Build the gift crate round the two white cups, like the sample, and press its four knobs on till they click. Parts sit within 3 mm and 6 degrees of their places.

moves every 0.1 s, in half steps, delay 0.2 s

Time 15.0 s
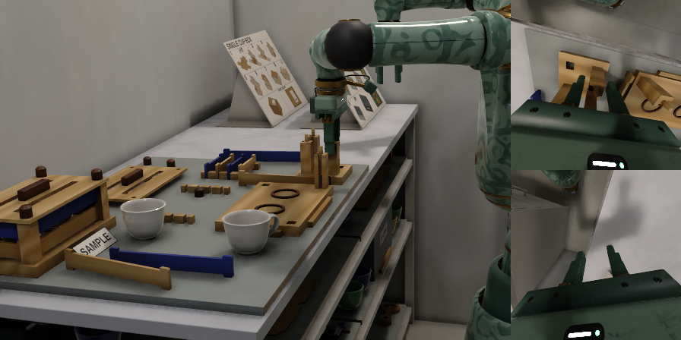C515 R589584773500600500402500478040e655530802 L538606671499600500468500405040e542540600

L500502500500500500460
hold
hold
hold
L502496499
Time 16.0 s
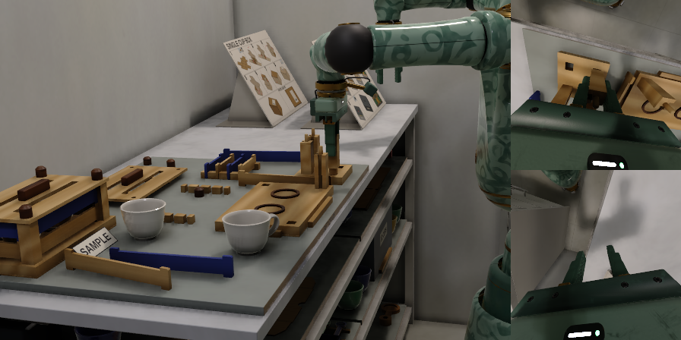C515 R589585773500600500402500478040e655529802 L538604670499600500468500405024e542540599

L473420465499520498500
L457442443500534500500
L445472428498546501500
L436498419498550501500
L435516417500550500500
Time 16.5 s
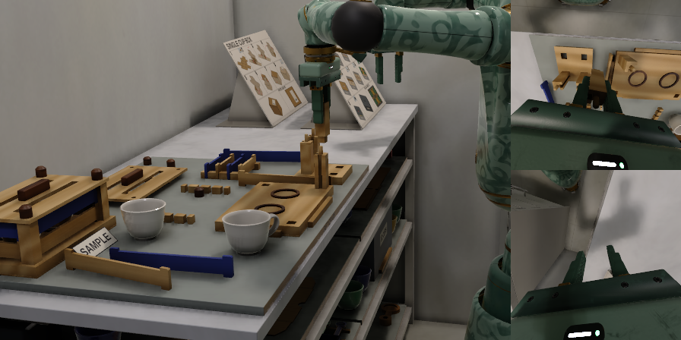C515 R589585773500600500402500478040e655529802 L531585660499600501448500415024e544530591

L435524417501552502500
L435526417501554502500
L435526417499552503500
L435526417499552503500
L434526415500554500500
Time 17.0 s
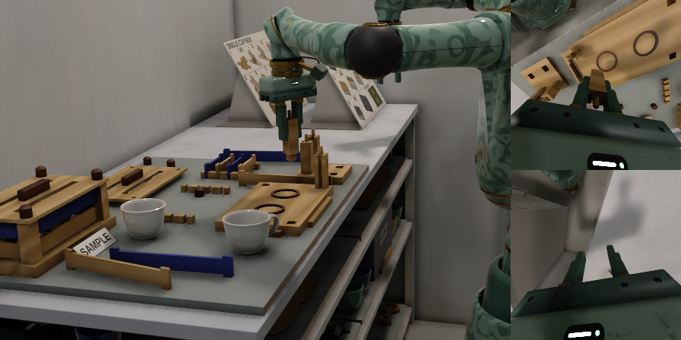C515 R589584773500600500402500478040e655529802 L511590635500600501411500455024e550541574

L432526414500554500500
L433526415501552502500
L435528417499554503500
L436526419499552503500
L438524424499548503500
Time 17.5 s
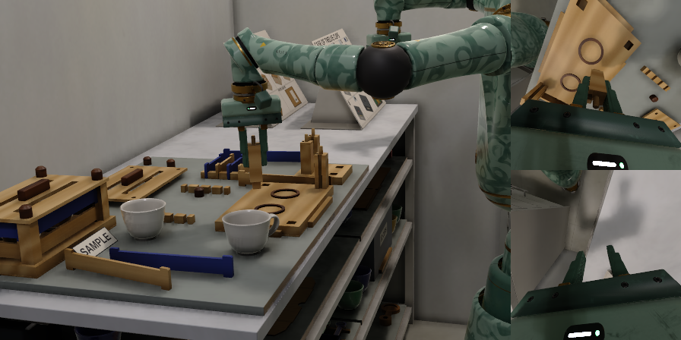C515 R589584773500600500402500478040e655529802 L495597614502600502400502499024e552547571

L456522446501536502500
L477516470499520503500
L489508487499510503500
hold
hold
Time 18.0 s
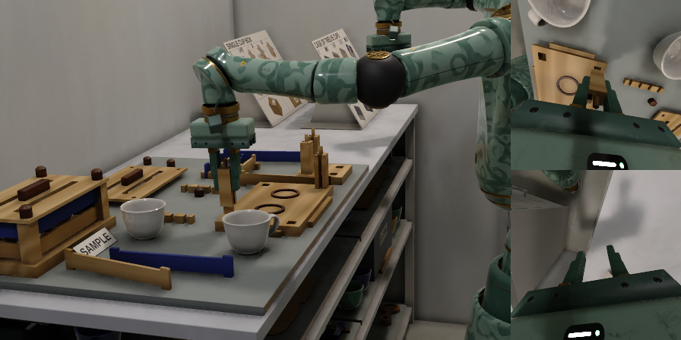C515 R589585773500600500402500478040e655529802 L483602598501600501405501531024e551551574

hold
hold
L503502501499500503500
L503506501
L502508499
L500510500
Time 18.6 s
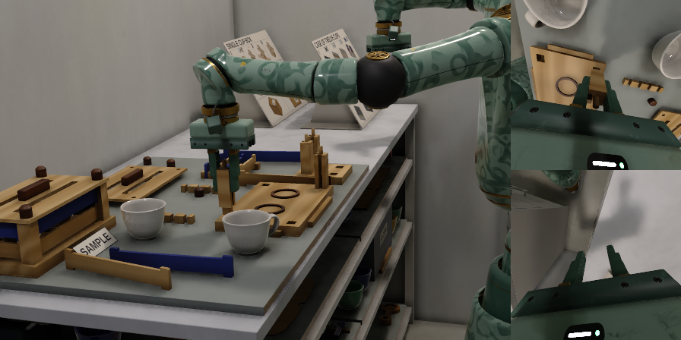C515 R589585773500600500402500478040e655529802 L483603599500600500405500532024e551551574

L500510500
L502510499
L502510499
L501512502
L501510502
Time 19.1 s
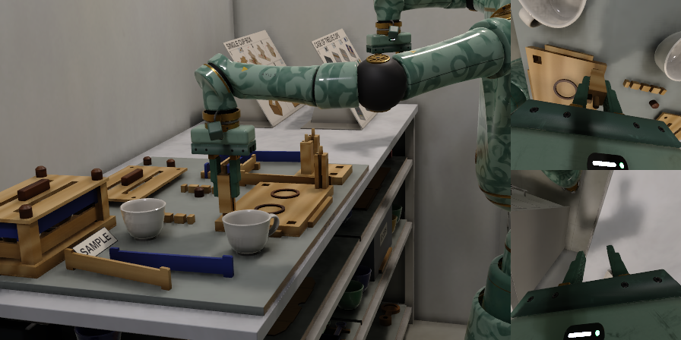C515 R589584773500600500402500478040e655529802 L483605599500600500405500532024e551553574

L503510501
L502510499
L500508500
hold
hold
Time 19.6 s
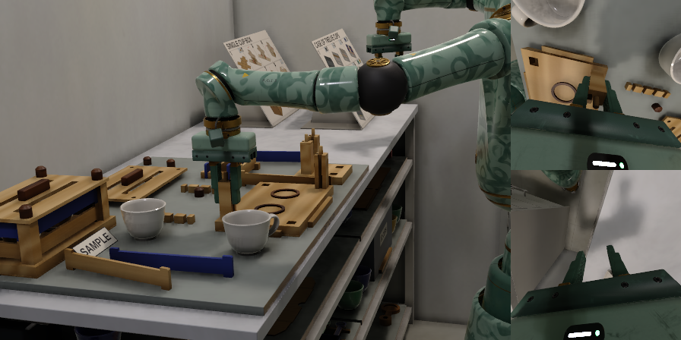C515 R589584773500600500402500478040e655529802 L483609599500600500405500532024e551554574

L501502502500500500512
hold
hold
hold
L501496497
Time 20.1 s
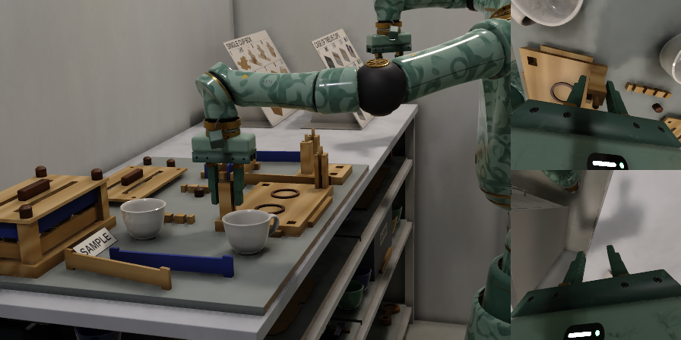C515 R589585773500600500402500478040e655529802 L483609599500600500405500532036e551554575

L501486497
L500468500
L501444502
L501424504
L511428519
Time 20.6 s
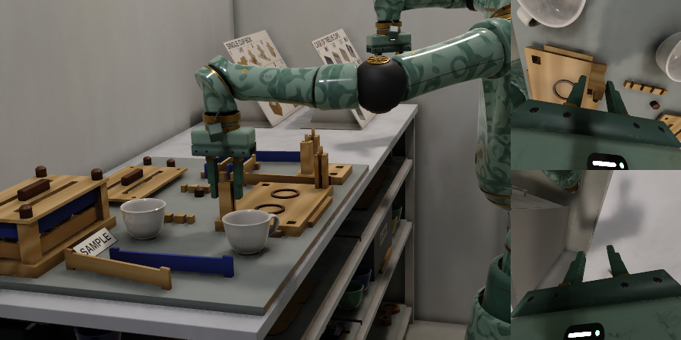C515 R589585773500600500402500478040e655529802 L483604599500600500405500532036e551553574

L521442541
L535466564
L544486584500500500503
L549496591
L552498596
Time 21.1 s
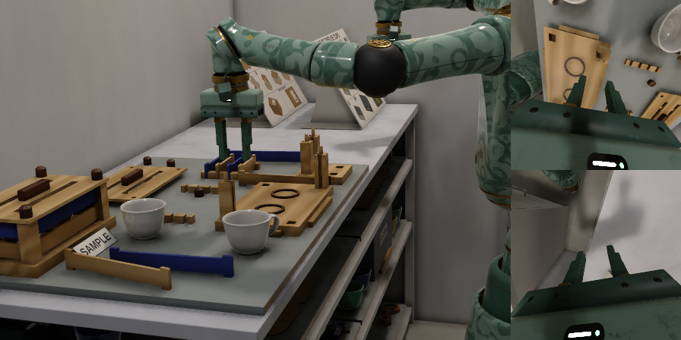C515 R589585773500600500402500478040e655529802 L490590613499600500405499532038e550546574

L551500597
L550500595
L550498595
L550498595
L549498593
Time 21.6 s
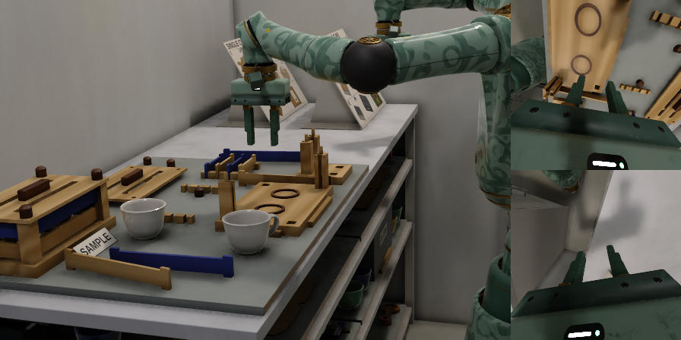C515 R589585773500600500402500478040e655529802 L503590639499600500405499532039e547545582

L551498592
L552498594
L549498593
L549498593
L549496593500498500500
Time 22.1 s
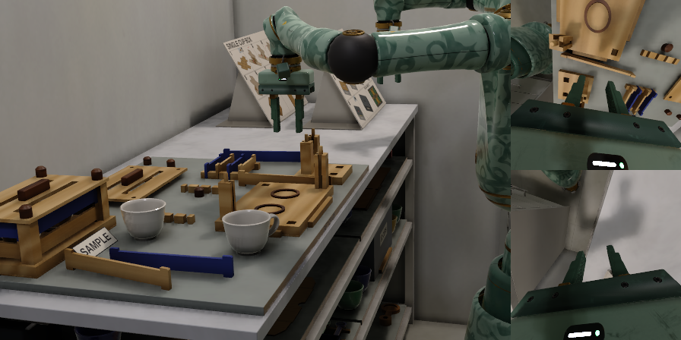C515 R589585773500600500402500478040e655529802 L517589665499600499405499532039e542543598

L549496591
L546498584
L534504560
L518508534
L506506513
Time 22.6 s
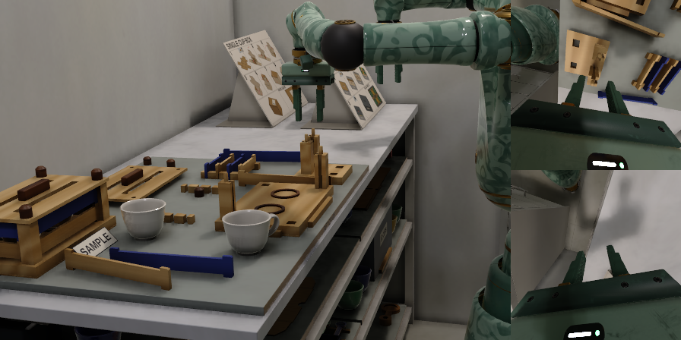C515 R589585773500600500402500478040e655529802 L529589688499600499405499531039e542541618

hold
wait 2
L502498499
L502504499
L500514500
L499532498
